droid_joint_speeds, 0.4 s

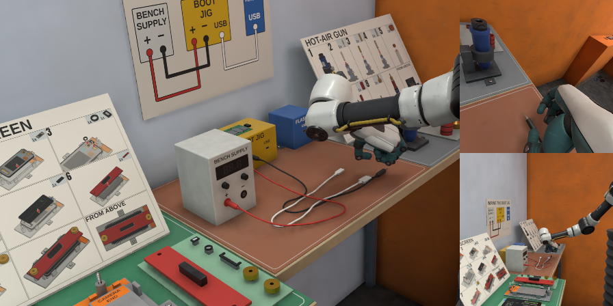R joints 9 42 56 11 -100 160, 228 -679 37, 4 -33 -94, -99 -11 -1, 15, tips 17 25 106, 17 68 108, 7 44 74, -10 40 66, -21 39 60. Torso joints 439. Base. Camera 228 352 514, 29 -87 -40, -96 -28 -9

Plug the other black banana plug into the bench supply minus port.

[0.01, -0.04, -0.13, -0.04, 0.11, 0.00, 0.84, 0.000, 0.000, 0.000, 0.000, 0.000, 0.000, 0.000, 0.000, 0.000, 0.000, 0.000, 0.000, 0.000, 0.000, 0.000, 0.000, 0.000, 0.000, 0.000]
